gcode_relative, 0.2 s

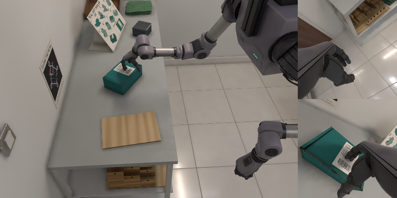R 527 -445 104, -8 7 -99, 78 -62 -11, 83, tips 7 -11 122, 24 86 127, 5 88 126, -12 43 56, -28 40 51. L 121 319 93, -41 7 -91, -89 16 42, 32, tips 15 -23 124, 23 -70 125, 5 -70 125, -11 -40 66, -27 -38 59. Base. Camera 627 778 1110, -12 -68 -72, -98 18 -2

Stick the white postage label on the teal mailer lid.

T1 G91 G1 X-0.3 Y-0.4 Z9.2 A0.0 B0.0 C0.0 S91.5
T1 M100 (thumb) -0.7 -4.8 -2.5
T2 G91 G1 X0.0 Y0.0 Z0.0 A0.0 B0.0 C0.0 S31.8
